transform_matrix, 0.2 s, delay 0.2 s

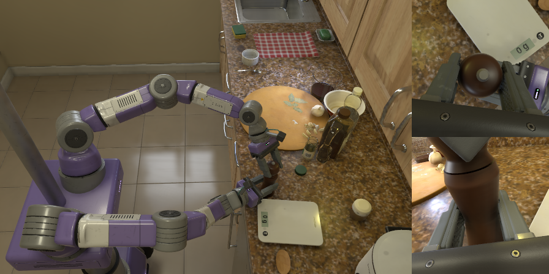R 697 107 979, 86 51 -9, 51 -86 1, 43. L 695 103 1062, 37 -45 -81, -78 -63 -1, 50. Camera 439 -625 2072, 2 66 -75, 100 -3 0
right matrix: 0.074 0.509 0.858 0.697 0.056 -0.861 0.506 0.107 0.996 0.011 -0.093 0.979; gripper: 0.043
left matrix: 0.508 -0.776 0.373 0.695 -0.631 -0.630 -0.452 0.103 0.586 -0.005 -0.810 1.062; gripper: 0.050

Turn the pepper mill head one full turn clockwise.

right matrix: 0.076 0.508 0.858 0.697 0.046 -0.861 0.506 0.106 0.996 0.001 -0.088 0.979; gripper: 0.031
left matrix: 0.513 -0.776 0.366 0.695 -0.631 -0.630 -0.452 0.104 0.581 0.001 -0.814 1.061; gripper: 0.065
